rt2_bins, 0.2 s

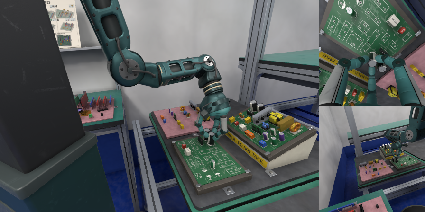R 279 -273 11, 0 0 -100, 68 73 0, 19, tips 0 -17 152, 16 9 152, -16 9 152. Base. Camera -208 -304 334, 83 40 -40, 41 -91 -6

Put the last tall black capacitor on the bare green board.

0 128 128 128 128 128 128 248 128 128 128 128 128 128 128 128 128 128 128 128
